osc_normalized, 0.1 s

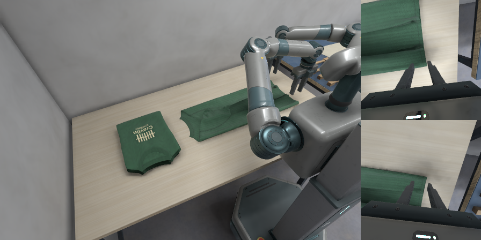R 625 -264 93, 0 0 -100, -1 -100 0, 46. L 409 -264 91, 0 1 -100, 0 -100 -1, 46. Base. Camera -253 660 897, 67 -20 -72, -37 -92 -9

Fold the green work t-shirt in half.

[-0.006, -0.005, -0.022, 0.014, 0.008, 0.000, 0.28, -0.006, -0.005, -0.020, 0.015, 0.007, 0.000, 0.28, 0.000, 0.000, 0.000]
